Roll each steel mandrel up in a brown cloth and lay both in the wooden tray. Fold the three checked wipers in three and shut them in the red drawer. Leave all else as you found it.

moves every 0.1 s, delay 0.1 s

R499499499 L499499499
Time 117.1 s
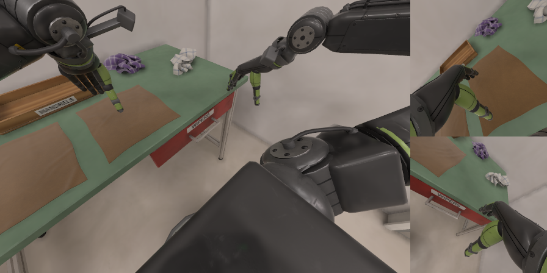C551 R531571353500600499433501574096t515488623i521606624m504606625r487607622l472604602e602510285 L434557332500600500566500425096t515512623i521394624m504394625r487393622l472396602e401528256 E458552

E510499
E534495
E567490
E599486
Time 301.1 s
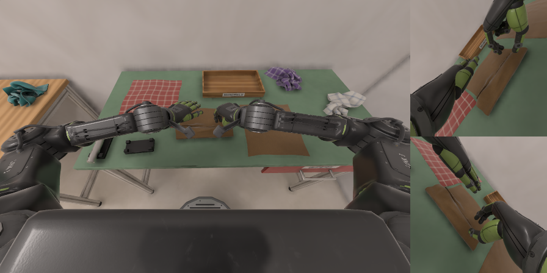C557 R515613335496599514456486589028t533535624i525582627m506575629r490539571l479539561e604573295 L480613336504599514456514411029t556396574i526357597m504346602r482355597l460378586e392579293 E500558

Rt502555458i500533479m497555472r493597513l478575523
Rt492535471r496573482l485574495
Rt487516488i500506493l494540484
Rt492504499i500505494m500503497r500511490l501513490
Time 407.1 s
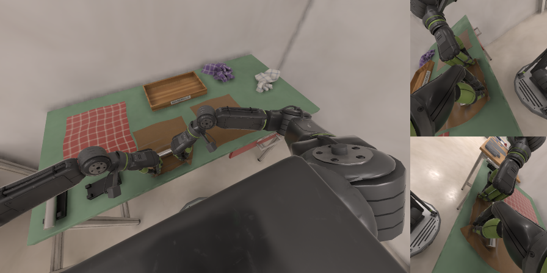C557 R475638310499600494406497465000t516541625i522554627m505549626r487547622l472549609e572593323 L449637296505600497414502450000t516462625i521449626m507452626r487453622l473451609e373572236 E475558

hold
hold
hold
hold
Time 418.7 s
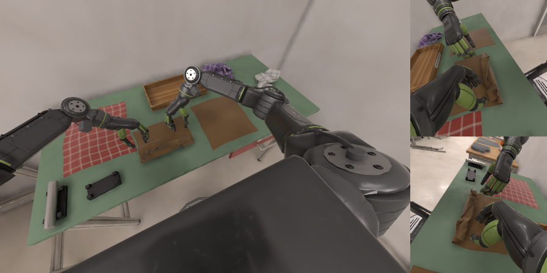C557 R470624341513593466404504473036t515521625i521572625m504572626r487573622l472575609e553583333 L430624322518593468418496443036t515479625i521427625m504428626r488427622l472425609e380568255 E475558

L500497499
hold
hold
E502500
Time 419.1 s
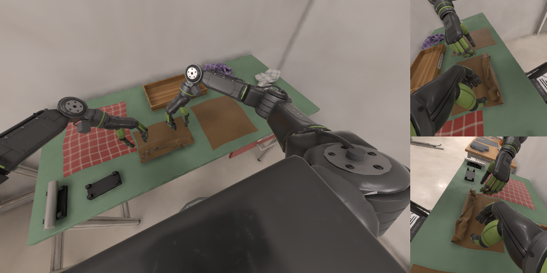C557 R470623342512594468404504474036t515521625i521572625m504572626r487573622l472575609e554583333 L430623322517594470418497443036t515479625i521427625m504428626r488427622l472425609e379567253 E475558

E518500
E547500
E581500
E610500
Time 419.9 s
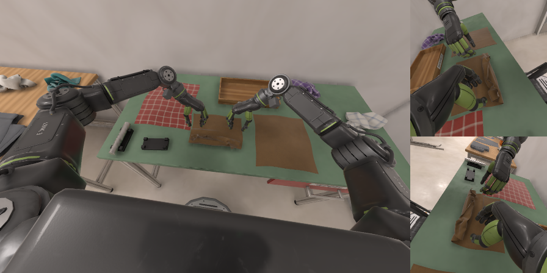C557 R540623337491594467407504536036t515521625i521572625m504572626r487573622l472575609e602583280 L496623345496594466400497503036t515479625i521427625m504428626r488427622l472425609e414568320 E512558

E550500
hold
hold
hold
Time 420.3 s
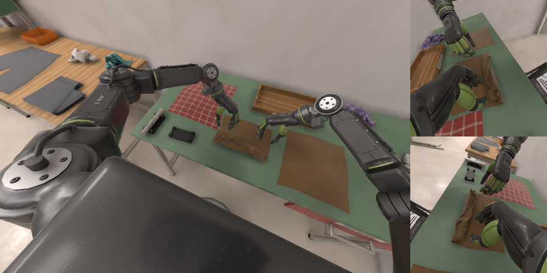C557 R562623324483594470418504557036t515521625i521572625m504572626r487573622l472575609e609583255 L521623343488594467403497526036t515479625i521427625m504428626r488427622l472425609e435568337 E525558

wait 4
Lt500505501i500494502m500497501r500502499
Lt499516501i501482502m501487501r501517491l502509498
Lt500524501i502476501m501476501r502529473l505528486
Lt500526498i502478498m502474500r502528455l506534467
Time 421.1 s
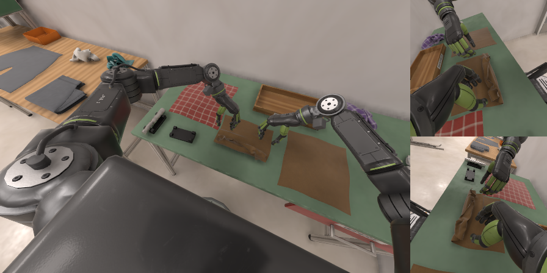C557 R562623324483594470418504557036t515521625i521572625m504572626r487573622l472575609e609583254 L521623343488594468404497526049t515485626i521419627m504423626r488433619l473428609e436568338 E525558

Lt500518497i502486497m502479498r502512460l504523456
Li501493498m501489498r501503478l501507468
hold
Lr500500495
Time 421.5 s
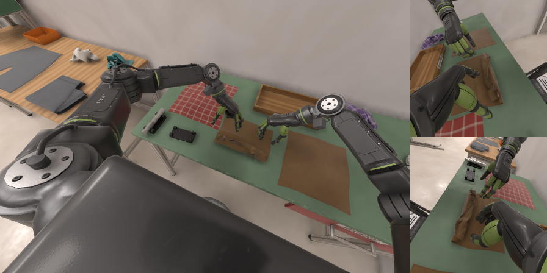C557 R562623324483594470418504557036t515521625i521572625m504572626r487573622l472575609e609583254 L521623343488594468404497526096t515511623i524397625m506395625r490460571l479462564e436568338 E525558

Ll500500498
Rt500496501i501506501m500503500r500498499
Rt500485501i501516502m500512501r501485492l502492499
Rt500476500i502526500m501523501r502473476l505473488
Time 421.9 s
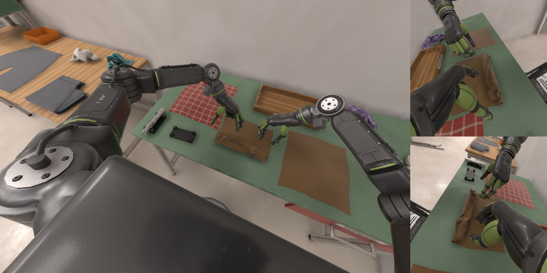C557 R562623324483594470418504557038t515520625i521574626m504573626r487572621l472575609e609583254 L521623343488594468404497526096t515512623i524395624m506394625r490460566l478461560e436568338 E525558

Rt501475499i502525498m502527500r502472458l507465469
Rt500481497m502522498r500484458l504476460
Ri501507498r501496472l501492466
Rl500499484
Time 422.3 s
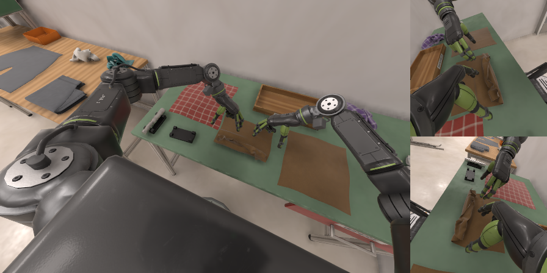C557 R562623324483594470418504557096t515492624i523604625m506602626r489540578l479539578e609583254 L521623343488594468404497526096t515512623i524395624m506394625r490460566l478461560e436568338 E525558

Rm500501500l501500496
Rt500508501i500494501m500495500l501501497 Lt500492501i500504501m500505500
R500499497501503499500t500517501i500484501m500488500r500500499 L498499498502497500500t500484501i500512501m500512500
R500499495502507499500t500516501m500488500 L497499497503494499500t500485501i500513501m500512500
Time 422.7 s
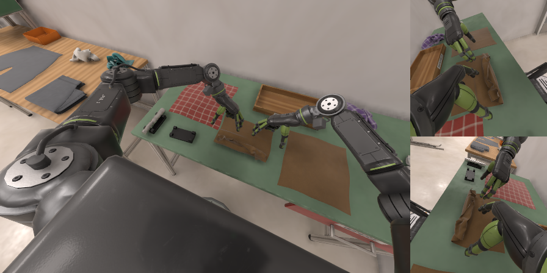C557 R562623324483594470418504557096t515490623i524604625m506605625r490540567l479538562e609583254 L521623343488594468404497526096t515510624i524396625m506395625r490460566l478461560e436568338 E525558

R500498494503509499500t500513500i500489500m500488500l500500499 L496498496503491498500t500488500i500511500m500512500
R500498494504509498500t500514500i500488500m500488500 L496498495503490498500t500487500i500510500m500512500e485494498
R500499494504510498500t500514500i500488500m500488500 L496499495504490499500t500486500i500510500m500512500
R499499493504511498500t500513500i500488500m500488500e509498483 L496499495504489499500t500487500i500510500m500512500
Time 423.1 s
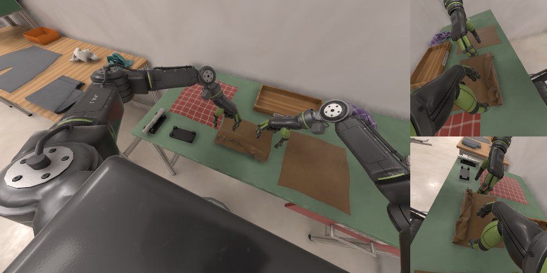C557 R562623323482595476425503567062t515510624i524585625m506589625r490540566l479539560e613583248 L520623342494595471401498514064t515491624i524412626m506412625r490460566l478461560e429566337 E525558

R499499494504512498500t500510500i500488500m500488500 L496499495505488498500t500490500i500511500m500512500
R499499493504512498500t500508500i500488500m500488500 L496499495505488498500t500491500i500512500m500512500
R498500493505513498500t500502500i500495500m500489500 L496499494505487498500t500493500i500512500m500511500
R498499493505513498500t500502500i500496500m500495500 L497499494505487498500t501494499i500504499m500503499r500500499
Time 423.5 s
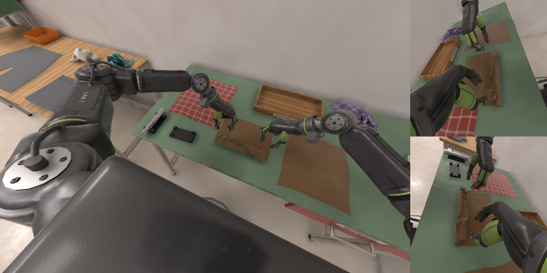C557 R562623321482597485438501579032t515525624i524569626m506573625r490540566l479539560e616583241 L519623340500597477400500497034t515477625i524426626m506427625r490460566l478461560e422563335 E525558

R497499493505513497500t501500500m500499500 L496499493505487498500t500498500i500504500m500503500r500501500
R497499493505514497500t501509498i499494499m500497499r500500499l500500499 L496499493505486498500t501494498i500505499m500504499r500500499
R497500493505514499500t500502500i500498500m500498500r501500500l501500500 L497499493504486497500t500500501i500503500m500502500r500500501
R497500493505513500500t500508498i500496499m500495499r500500499l501500499 L497499493503486495500t500495499i500503499m500502499r500499500
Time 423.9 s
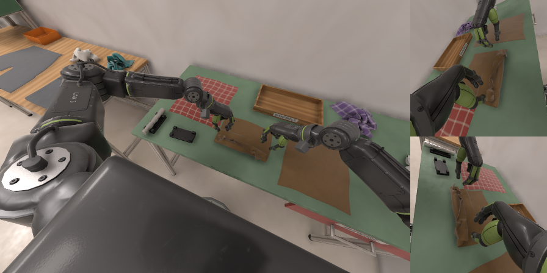C557 R561623318484599496456496590023t515528624i523564625m506567625r490540566l478539559e618583234 L518623339507599485403504477021t515471624i524434625m506434625r490460566l478461560e416562333 E525558

R495500494506513501500t500498501i500502500m500500501r500500501l500500501 L498500493503486494500t500503501i500499500m500500501
R494501494506513502500t500498501m500501500 L499501492503487494500
R493502495506513503500 L501502491502487494500
R492503496506513502500 L502503491502487494500r500501500
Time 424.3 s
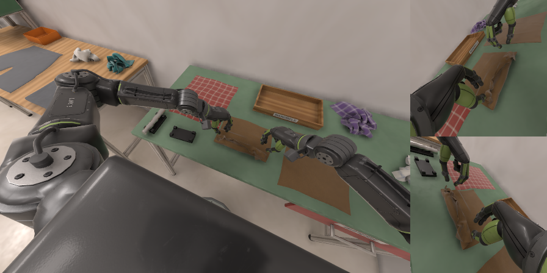C557 R559624317483598508475488596020t515530624i523564625m506565625r490540566l478539560e618587227 L518624336518598492410513458020t515471624i524435625m506435625r490459566l478461560e411566329 E525558

R491505496506513502500 L504504490502488494500
R491505497506512502500 L504504490502488495500
R490505497506511502500l501500499 L505504490502488495500
R490504497505511502500 L506504490502489494500
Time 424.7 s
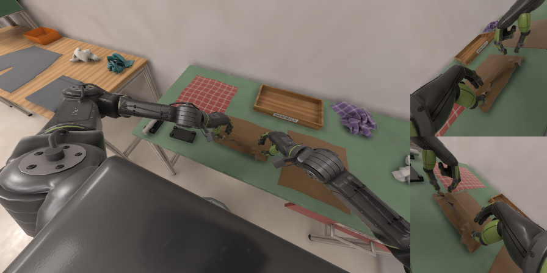C557 R556626316482596520494478597022t515529624i523565625m506566625r490540566l478539560e614594223 L519625333527596498421521442022t515472625i524435625m506435625r490460566l478461560e410575326 E525558

R490504498505511502500 L506504490502490495500e507520495
R491504498505510502500 L505504491502490496500e508518496
R491505498504509501500 L505504491502491496500
R491504498504507501500 L505503492502492496500
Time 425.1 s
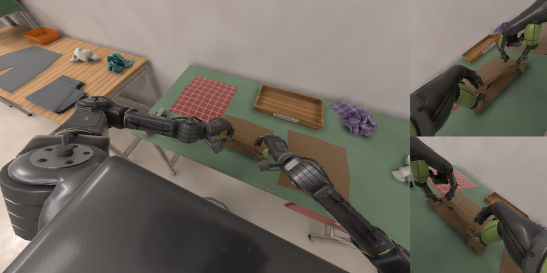C557 R552627316482594529509472596022t515529625i523565625m506566625r490540566l479539559e608603220 L522627329534594505432528432022t515472625i524435625m506435625r490460566l478461560e413583324 E525558

R494502499502505501500 L503501495
R498500499501502500500
hold
hold
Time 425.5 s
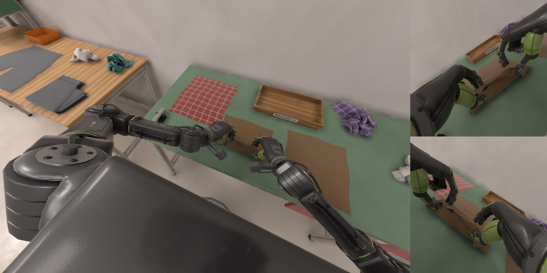C557 R549629316484592535518468593022t515528625i523565625m506566625r490540566l479539559e603608219 L524628327537592510440532427022t515472625i524435625m506435625r490460566l478461560e415588322 E525558

hold
R500501499 L499501498
R500503499 L499503498
R500504499e502499501 L499504498500499500500
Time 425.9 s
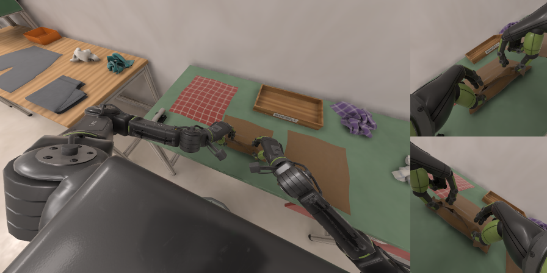C557 R549629316484592535518468593022t515528625i523565625m506566625r490540566l479539559e603608219 L524629327537592510440532427022t515472625i524435625m506435625r490460566l478461560e415588322 E525558

R500504499 L500504498
R500505499 L500505499
R499505499 L500505499
R499505499 L499505499
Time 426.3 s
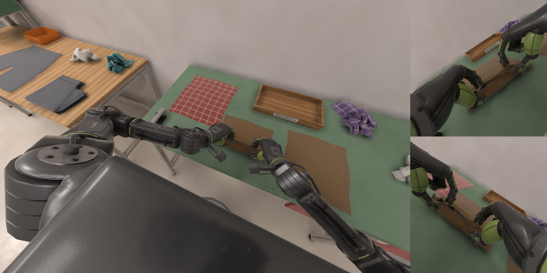C557 R549632316484592535518468593022t515528625i523565625m506566625r490540566l479539559e603608219 L523631327537592510440532426022t515472625i524435625m506435625r490460566l478461560e415590321 E525558

R500506499 L499505499
R500506499 L500505500
R500505500 L501505500
R501505501 L501505500
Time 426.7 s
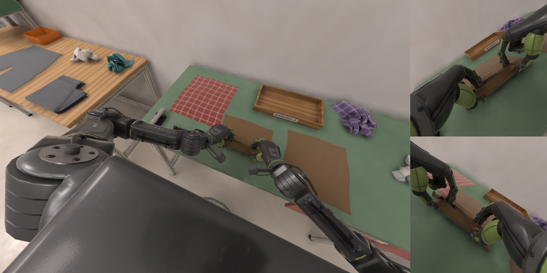C557 R549634316484592535518468593022t515528625i523565625m506566625r490540566l479539559e603608218 L524633327537592510440532426022t515472625i524435625m506435625r490460566l478461560e415591320 E525558

R501504501 L501505501
R501504501 L501504501
R500503501 L500503501
hold
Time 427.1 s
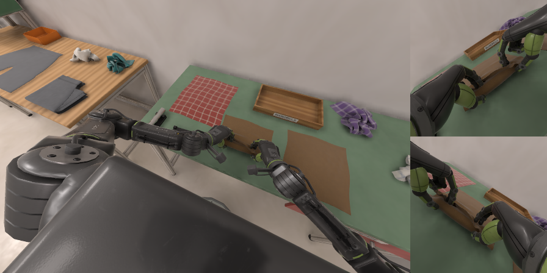C557 R550636317484592535518468593022t515528625i523565625m506566625r490540566l479539559e602609217 L524635328537592510440532426022t515472625i524435625m506434626r490460566l478461560e415592320 E525558

R500501499m500499501
Ri501501501 Lm500502499
hold
hold
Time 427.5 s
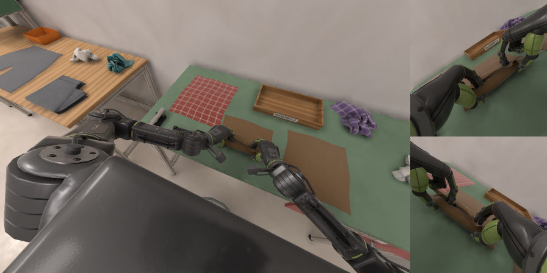C557 R550636317484592535518467593023t515528625i524566626m506566626r490540566l479539559e602609217 L524636328537592510440532426023t515472625i524435625m506433625r490460566l478461560e415592320 E525558

hold
Lm500503500
Ri500499500
R500501499498500500500i500499499m500498499 L500500499499500500500m500504499
R500501500496500501500 L500501500497500502500
R500501501494500503500 L500501501494500503500m500504499
R501501502493500504500i499500500m499499500 L501500502493500503500
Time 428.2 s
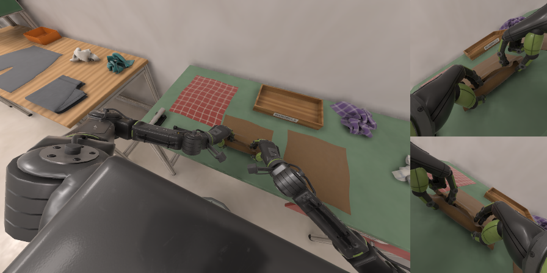C557 R550636317484593534518469593022t515528625i524565625m507565625r490540566l479539559e602609219 L524636328537592509440531426022t515472625i524435625m506434625r490460566l478461560e416591321 E525558

R502501502492500503500 L501500502492500504500e505490509
R501500502491500503500 L501501502492500504500
R501500502491500504500 L501500502492500504500
R501500502491500504500i500499500 L501500502491500504500m500502500
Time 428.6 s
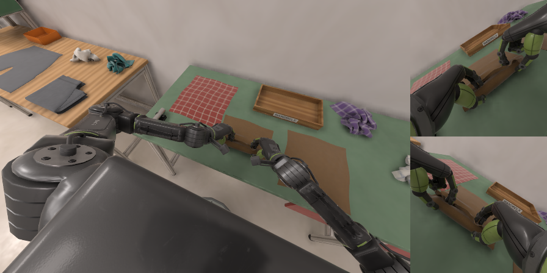C557 R550637318479595525519479596022t515528625i523566625m506565625r490540566l479539559e604607223 L525636329532595500439521424022t515472625i524435625m506435625r490460566l478461560e418588324 E525558

R501499502491500504500 L501499502490500504500
R501500502491500505500m501499500 L501499503490500505500
R502500503490500505500 L501500503490500505500
R502500503490500505500i501499500 L502500503490500505500m500501500
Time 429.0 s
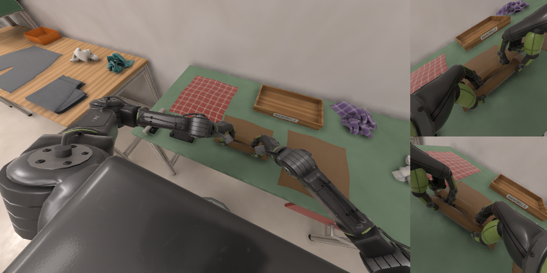C557 R551637319473596512520493598022t515528625i523565625m506565625r490540566l479539559e605605228 L525636330527595487438506422021t515472625i524435625m507436625r490460566l478461560e420584327 E525558

R501499503490500505500 L502499503490500504500m500500501
R502499504490500504500 L502500503490500504500
R502499504490500504500 L502500504490500505500m500499500e510490509
R502499504490500505500i500501500 L502499504490500505500t499499500
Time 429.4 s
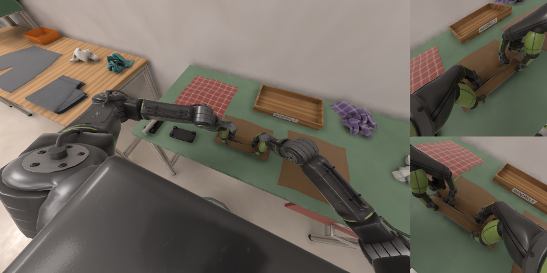C557 R551637320466594495520512597022t515528625i524564625m507565625r490540566l479539559e605603234 L526636331519594470438488422022t515472625i524435625m507436626r490460566l478461560e423581330 E525558

R502500503490500505500e501493515 L502500504490500505500
R501500503490500505500m499500500 L502500504490500505500
R502500503490500505500m500501500 L502499503490500504500
R502500503490500505500m500501500 L501499503490500504500t500499499m500499500
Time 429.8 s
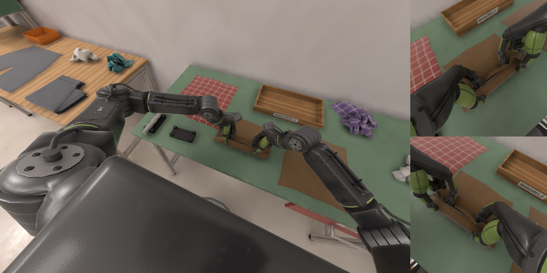C557 R552637321460590483519526595022t515528625i524565625m507565625r490540566l479539559e605600241 L526636333512590458439473425022t515473625i524435625m507435625r490460566l478461560e428578333 E525558

R501500503490500504500 L501500503491500504500
R501500503491500504500 L502500503491500504500
R501500503492500504500 L501501503491500504500
R502501502492500504500 L501501502492500504500
